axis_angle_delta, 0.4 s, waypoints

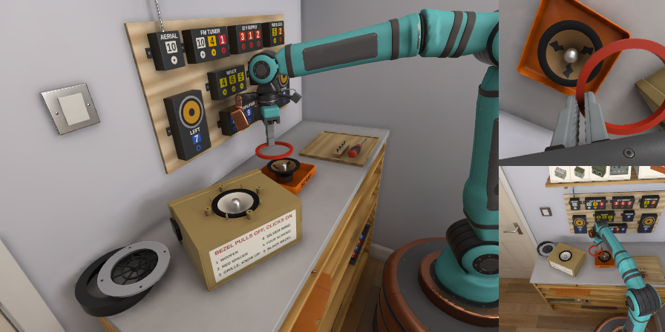R 686 100 977, 0 -1 -100, -54 84 0, 9. Camera 377 824 1301, 43 -78 -46, -90 -43 -10

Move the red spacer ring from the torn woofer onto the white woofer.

position: 0.2 18.1 1.4; rotation: 0.93 0.38 0.05 0.2; gripper: 0.6
